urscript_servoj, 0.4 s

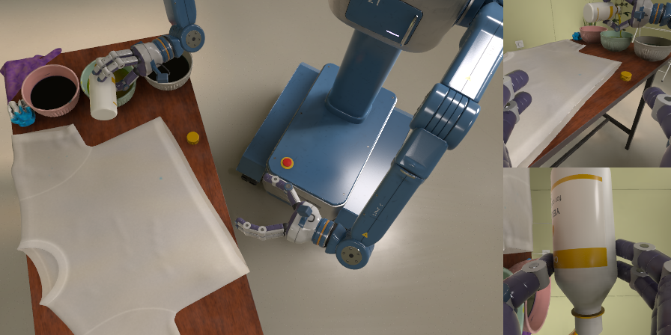R joints 127 66 118 -32 81 -36, 563 -499 899, 92 -39 1, 1 5 100, 49, tips 0 -35 145, 12 31 146, -12 31 146. L joints 100 -5 61 -91 81 127, 633 -52 864, 0 -99 -15, -100 0 -3, 110, tips 0 64 146, 12 -63 146, -12 -63 147. Torso joints 650. Camera 1011 61 1886, -40 -14 -91, -48 87 7
servoj([2.2212, 1.1527, 2.0639, -0.5591, 1.4150, -0.6277]) # right
rq_move(155) # right
set_thumb([0.000, -0.035, 0.145]) # right
set_index([0.012, 0.031, 0.146]) # right
set_middle([-0.012, 0.031, 0.146]) # right
servoj([1.7451, -0.0908, 1.0614, -1.5802, 1.4069, 2.2087]) # left
rq_move(33) # left
set_thumb([0.000, 0.064, 0.146]) # left
set_index([0.012, -0.063, 0.146]) # left
set_middle([-0.012, -0.063, 0.147]) # left
set_torso([0.650])

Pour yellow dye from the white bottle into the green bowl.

servoj([2.2067, 1.1356, 2.0616, -0.5619, 1.4440, -0.5864]) # right
rq_move(186) # right
set_thumb([0.000, -0.003, 0.134]) # right
set_index([0.012, 0.004, 0.138]) # right
set_middle([-0.012, 0.005, 0.138]) # right
servoj([1.7457, -0.0910, 1.0624, -1.5798, 1.4069, 2.2078]) # left
rq_move(32) # left
